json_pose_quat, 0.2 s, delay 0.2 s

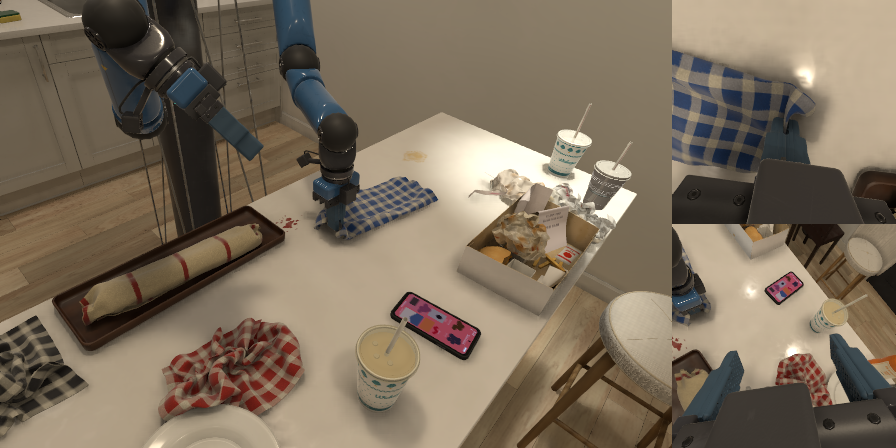R 580 -299 1237, 61 42 -67, 78 -46 42, 94. L 562 -46 946, 6 4 -100, -7 -100 -5, 4. Base. Camera 1043 -650 1560, -49 61 -63, 73 67 9
{"right": {"position": [0.580, -0.299, 1.237], "rotation": [0.001, 0.752, 0.519, 0.406], "gripper": 0.094}, "left": {"position": [0.562, -0.046, 0.946], "rotation": [0.022, -0.999, 0.037, -0.027], "gripper": 0.004}, "base": [0.000, 0.000, 0.000]}

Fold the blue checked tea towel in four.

{"right": {"position": [0.580, -0.299, 1.238]}, "left": {"position": [0.562, -0.046, 0.947], "rotation": [0.023, -0.999, 0.035, -0.027], "gripper": 0.035}}
